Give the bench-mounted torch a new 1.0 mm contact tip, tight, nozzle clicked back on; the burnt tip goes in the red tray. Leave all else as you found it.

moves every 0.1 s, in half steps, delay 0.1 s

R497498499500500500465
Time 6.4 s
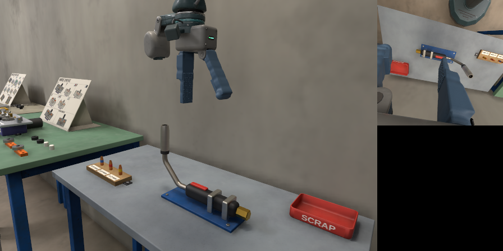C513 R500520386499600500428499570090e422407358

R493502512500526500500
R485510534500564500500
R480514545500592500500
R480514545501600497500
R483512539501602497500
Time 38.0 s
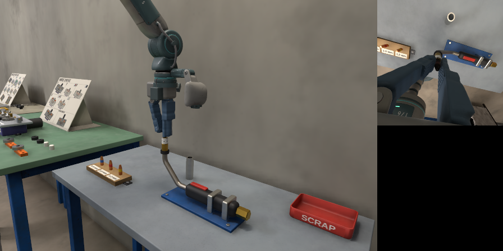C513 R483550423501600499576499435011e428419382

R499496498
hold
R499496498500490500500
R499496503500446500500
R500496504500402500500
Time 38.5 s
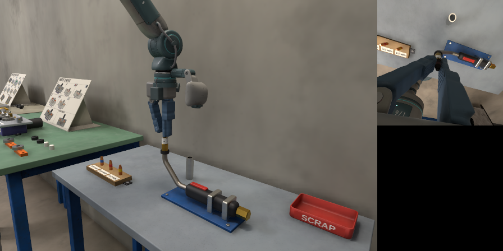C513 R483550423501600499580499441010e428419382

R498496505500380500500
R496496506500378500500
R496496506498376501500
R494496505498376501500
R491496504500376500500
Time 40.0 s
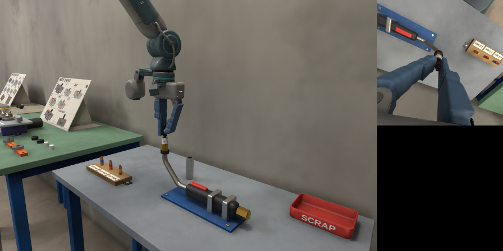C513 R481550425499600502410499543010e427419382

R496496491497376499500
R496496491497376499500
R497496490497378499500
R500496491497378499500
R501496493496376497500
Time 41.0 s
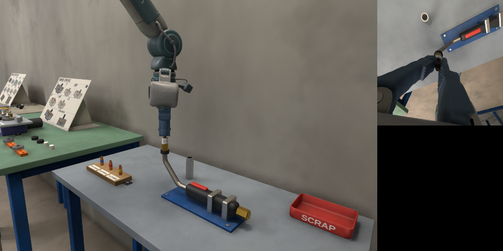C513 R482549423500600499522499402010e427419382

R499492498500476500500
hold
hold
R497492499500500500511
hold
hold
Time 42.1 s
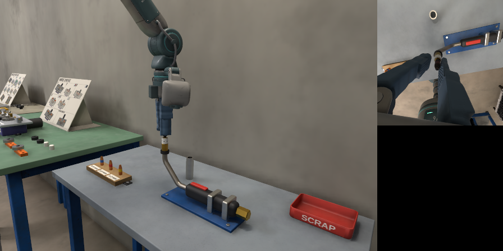C513 R483549423500600499535500406021e427419382

R490498498499610498500
R489496501499608498500
R490498503502608499500
R491498504502608499500
R494498505500608500500
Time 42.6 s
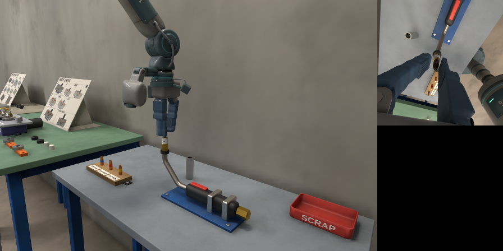C513 R481549423500600499436499423021e426418382

R495498507500608500500
R496498506502608499500
R500498504502608499500
R502496504503598501500
R502498504501560502500
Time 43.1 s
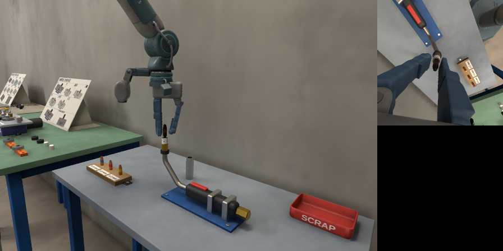C513 R480549424500600500401500511021e426418382

R500498500500522500500
hold
R497496499
R497496499502498499479
hold
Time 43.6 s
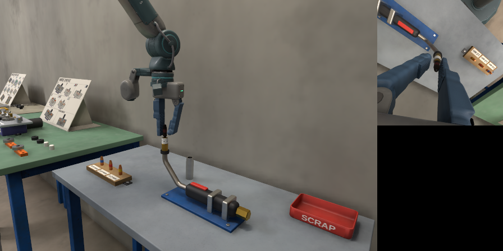C513 R481549425499600500407499537021e427419383

R497498499500500500500
hold
hold
hold
R496496500499490498500
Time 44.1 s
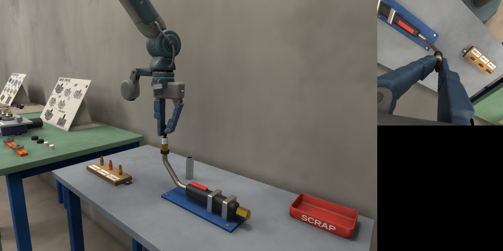C513 R481549425499600501407499537010e427419382

R496496497499452498500
R496496495500414500500
R497496495500394500500
R497496495499390498500
R499496494499390498500
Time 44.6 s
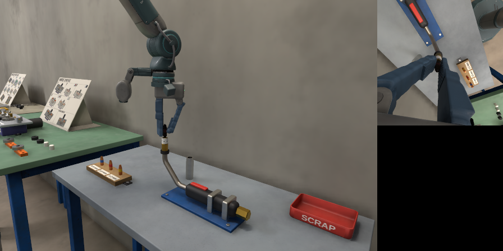C513 R481549424499600500401499486010e427418382

R500496496499392498500
R500496496499392498500
R501496497499390498500
R501494497499390498500
R502494499499392498500
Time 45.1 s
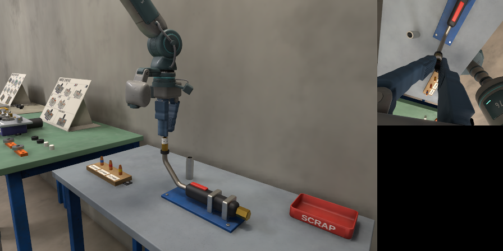C513 R482549423499600500457499410010e427419382

R500492500499392498500
R501492502500400500500
R500496500500440500500
R497498499500478500500
hold
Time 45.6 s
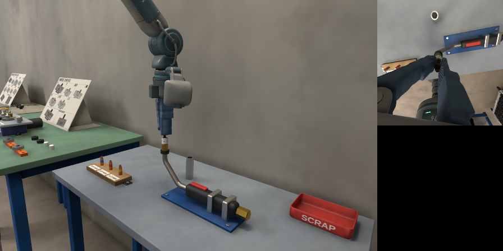C513 R483549423500600500538500408010e427419382

hold
R501462497500504500500
R508430494500506500500
R529422486500512500500
R549444478498516501500
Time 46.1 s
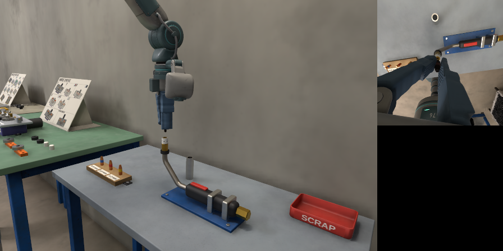C513 R484544423500600500540500408010e425415379

R584472471498524501500
R606498462500528500500
R616522455500532500500
R615536453501532497500
R611546455500532496500
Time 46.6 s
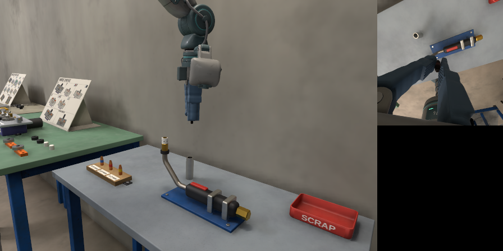C513 R506537415499600499519500402010e436422376

R611550458502530495500
R611556459504528489500
R612560461507528481500
R611562462509528473500
R611562462511526468500
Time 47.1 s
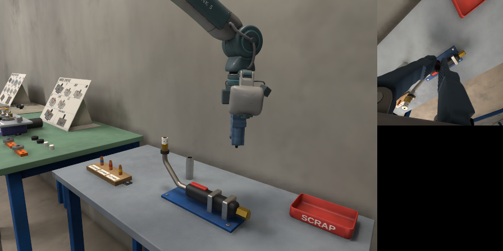C513 R536551404504600501492502400010e454443372

R611562462513526467500
R611564464515524466500
R609566463514522469500
R605564465511520472500
R593556468507518479500
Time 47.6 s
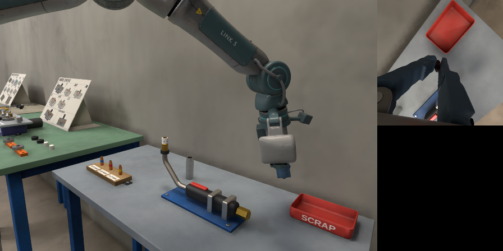C513 R563567395528596508473516405010e465462366

R574546473505514487500
R540524485
R512506497
hold
hold
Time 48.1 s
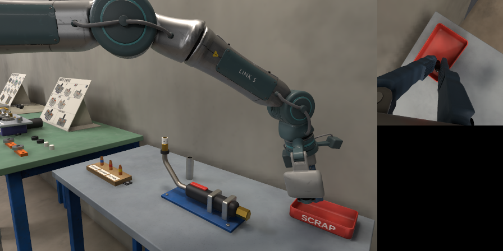C513 R582579388539591509464524410010e470482362

R497496499500502500500
hold
R499512503501500497500
R503542505
R505558506500500496500
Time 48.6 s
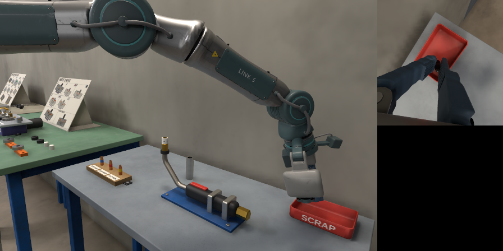C513 R582580388540591508464524410010e470483363

R506548504502500495500
R501522502
R497506499
hold
hold
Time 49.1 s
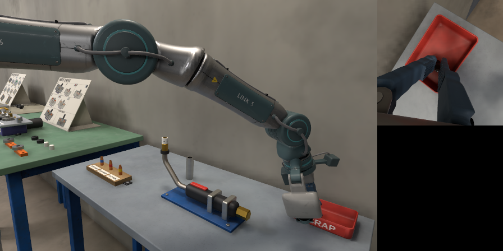C513 R584590389542590509465526410010e471494363

hold
hold
hold
R491494500
hold
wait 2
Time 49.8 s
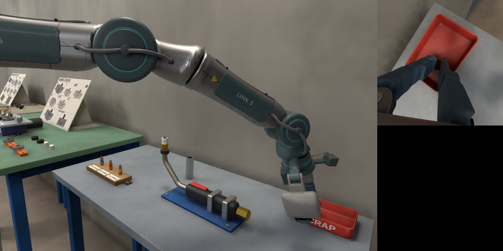C513 R583590389542590509465526410010e471493363

R496496500499500498516
hold
hold
hold
R495490498
R495458498
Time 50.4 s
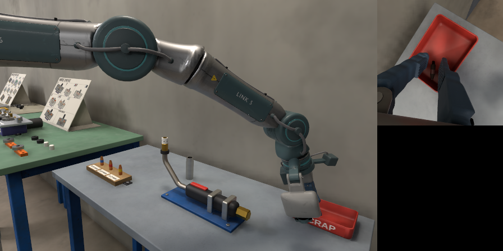C513 R583590389543590509465526410026e471492363

R492420502501500502500
R473392509
R449390518499498507500
R423398529499496512500
R404414535498496514500
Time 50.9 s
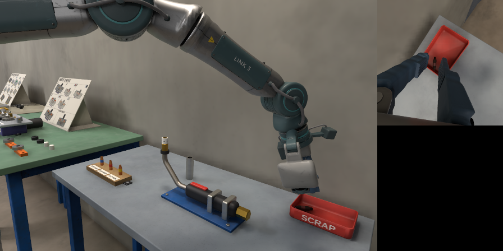C513 R579571391541591509465525410026e468471364

R390426540495494518500
R383436543494494521500
R378448546494494525500
R375454545494492525500
R373460546494490525500
